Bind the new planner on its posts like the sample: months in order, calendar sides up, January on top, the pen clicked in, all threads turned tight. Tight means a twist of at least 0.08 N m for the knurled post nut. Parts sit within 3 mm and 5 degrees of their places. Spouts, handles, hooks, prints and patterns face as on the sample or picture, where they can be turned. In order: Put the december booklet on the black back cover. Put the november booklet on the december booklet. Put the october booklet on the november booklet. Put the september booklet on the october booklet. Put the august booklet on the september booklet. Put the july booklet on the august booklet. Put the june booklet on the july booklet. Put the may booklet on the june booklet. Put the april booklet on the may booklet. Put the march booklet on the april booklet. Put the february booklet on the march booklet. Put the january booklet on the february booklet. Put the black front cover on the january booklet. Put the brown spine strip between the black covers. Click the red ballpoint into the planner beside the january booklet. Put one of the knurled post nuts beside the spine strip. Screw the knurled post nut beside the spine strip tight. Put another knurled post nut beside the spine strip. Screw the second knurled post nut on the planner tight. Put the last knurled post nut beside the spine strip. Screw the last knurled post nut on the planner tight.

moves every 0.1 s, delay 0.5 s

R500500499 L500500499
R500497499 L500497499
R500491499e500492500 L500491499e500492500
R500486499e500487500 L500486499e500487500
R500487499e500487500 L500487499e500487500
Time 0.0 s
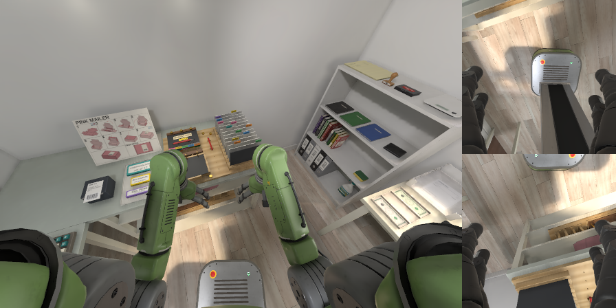C550 R526647318500600500400500498126t518426647i518574647m482574647r482426647e547612249 L457647312500600500600500501126t518574647i518426647m482426647r482574647e449612241

R500494499 L500494499
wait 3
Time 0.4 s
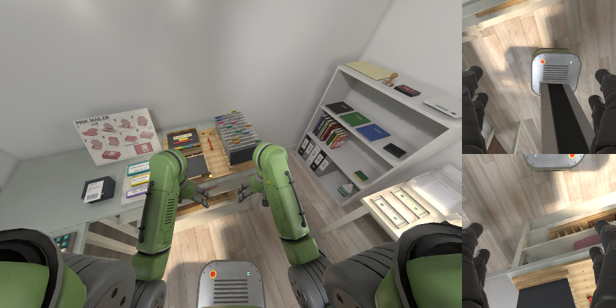C550 R526646318500600500400500499126t518426647i518574647m482574647r482426647e547611249 L457646312500600500600500502126t518574647i518426647m482426647r482574647e449611241

hold
R502499499500497500500t500505500i500495500m500495500r500505500 L498500502501497499500
R504500499500493500500t500511500i500489500m500489500r500511500 L494500505502493498500
R506500499500489500500t500512500i500489500m500489500r500511500 L491501509502490496500
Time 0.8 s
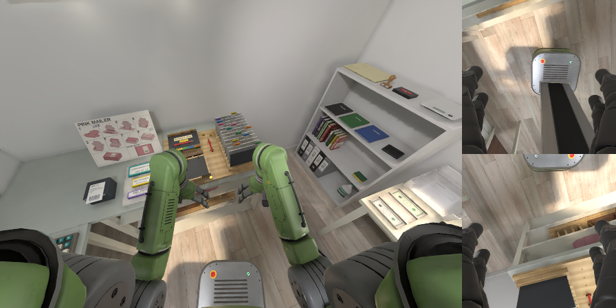C550 R526646318500600500400500498126t518426647i518574647m482574647r482426647e547611249 L457646312500600500600500501126t518574647i518426647m482426647r482574647e449611241

R508500499500486500500t500510499i500489499m500489499r500511499 L489503511502487495500
R509500499500483500500t500507500i500489500m500489500r500511500 L487503514503485494500
R509501499500481500500t500505500i500489500m500489500r500511500 L485503515504483494500e500510509
R509501498500481500500t500505500i500488500m500488500r500512500 L485503514504483494500e499509508
R509500498500483500500t500506500i500489500m500489500r500511500 L489503511503487495500
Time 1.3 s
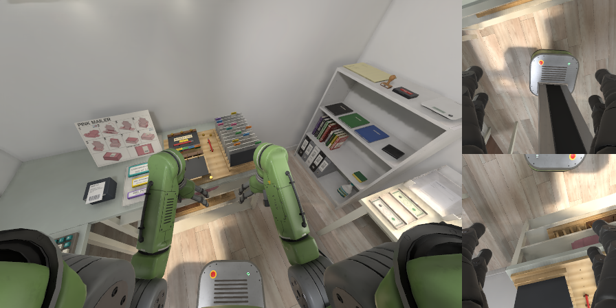C550 R527646318500600500400500492116t518434647i518566647m482566647r482434647e547611249 L455646314502600502600498508126t518574647i518426647m482426647r482574647e449613242

R506500498501489499500t500507500i500489500m500489500r500511500 L494501505502493498500
Rt500508500i500488500m500488500r500512500
R500500499500499500500t500509500i500495500m500495500r500505500 L500499499
R500499499t500509500i500495500m500495500r500505500
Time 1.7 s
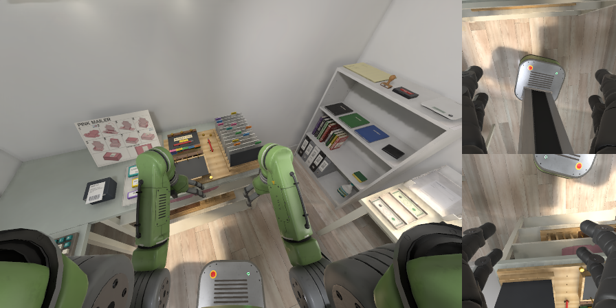C550 R530646318500600500404500470096t518442647i518555647m482555647r482445647e547611248 L451648319509599506596489527126t518574647i518426647m482426647r482574647e449617245

Rt500509500i500497500m500497500r500503500
Rt500500499i500499500m500499500r500501500
Rt500508499i500485497m500485497r500515497
Rt500502500i500498500m500498500r500502500
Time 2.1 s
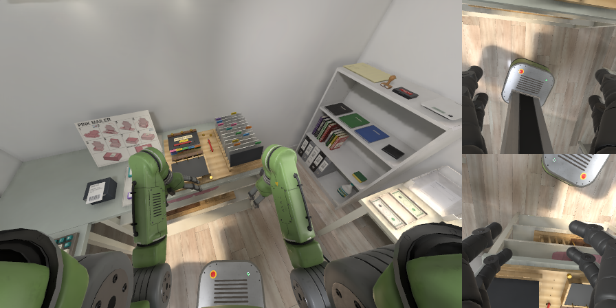C550 R533647317500600500411500455075t518450647i518542647m482542647r482458647e548612247 L447649322513599510591484538126t518574647i518426647m482426647r482574647e449620247

R500499498t500505500 L501499498
Ri500506501m500506501r500494501
hold
hold
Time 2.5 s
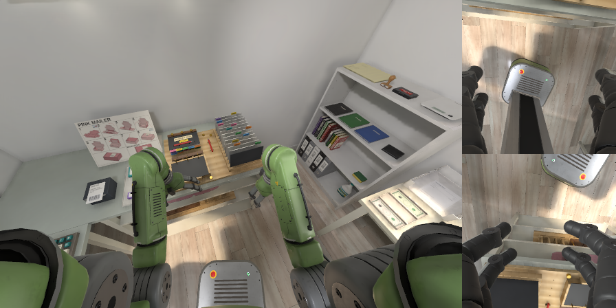C550 R533647317500600500411500455062t518459646i518537647m482537647r482463647e548611247 L448649323512599510591485538126t518574647i518426647m482426647r482574647e449620247

R502500499500497500500 L503500504501498498500
R504500499500493500500 L506502511501495496500e499503507
R506500499500489500500 L510503517502492494500e499504511
R507500499500487500500 L512504521503490492500e499508513
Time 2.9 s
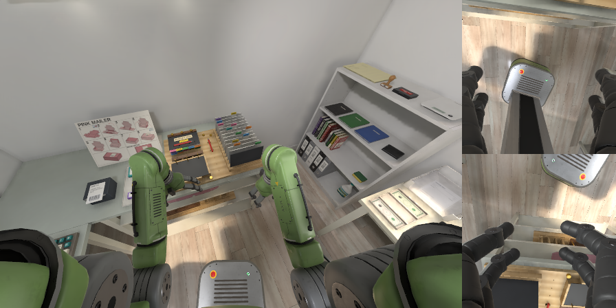C550 R533647317500600500411500455054t518464646i518535647m482535647r482465647e548611247 L448649322512599510591485538126t518574647i518426647m482426647r482574647e449619247

R509501499500484500500 L513505525504488491500e498514515
R509501499500482500500 L510505526504486491500
R509501499500482500500 L500504522504485492500
R509500499500482500500 L488503516503484493500
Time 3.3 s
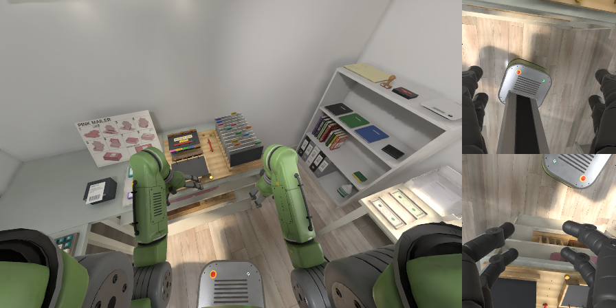C550 R534647317500600500414500449055t518464646i518536647m482536647r482464647e548611246 L449649326515598512589481542126t518574647i518426647m482426647r482574647e449621250

R510500498501482500500 L476502509502485496500
R509500498501482499500 L468500503502487498500
R510500498500481499500 L465500499501489500500
R510501498500481500500 L466500497501490500500
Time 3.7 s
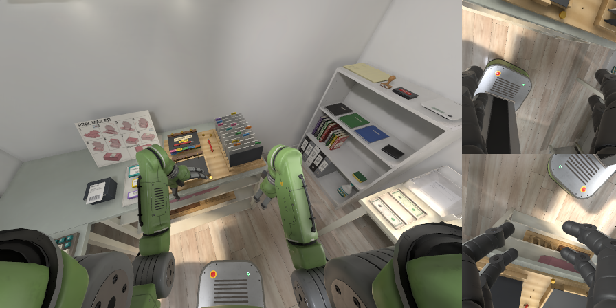C550 R537648317500600500426500432055t518464646i518536647m482536647r482464647e548611246 L454651335523595519579470554126t518574647i518426647m482426647r482574647e448625254

R510501499500482500500 L474499498500492500500
R509501499500482500500 L481499499500494501500
R509500499500482500500 L490499499500497501500
R509500499500482500500
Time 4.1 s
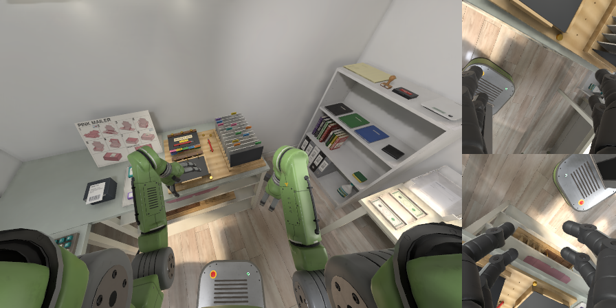C550 R541648317500600500450500414055t518464646i518536647m482536647r482464647e548611245 L444652340525593528562463569126t518574647i518426647m482426647r482574647e446629256

R509500499500484499500
R507500498500487499500e500504501
R505500498501490500500e500505500 Le500501501
R504500499501493500500e500504500 Le500499500
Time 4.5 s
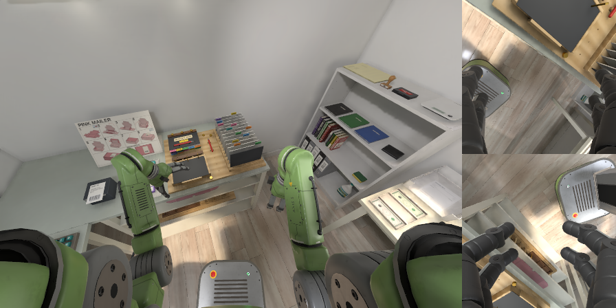C550 R545648317499600500475500403055t518464646i518536647m482536647r482464647e548611244 L433652340522593530554463575126t518574647i518426647m482426647r482574647e444629257

hold
hold
R500500499500500500500
hold
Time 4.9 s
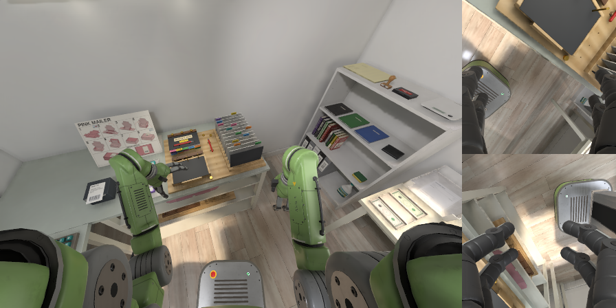C550 R548648317500600500496500400055t518464646i518536647m482536647r482464647e548612244 L433652340521593530554463576126t518574647i518426647m482426647r482574647e444628257

hold
B504499502
B512498507
B522497512
R501501503 B530495517
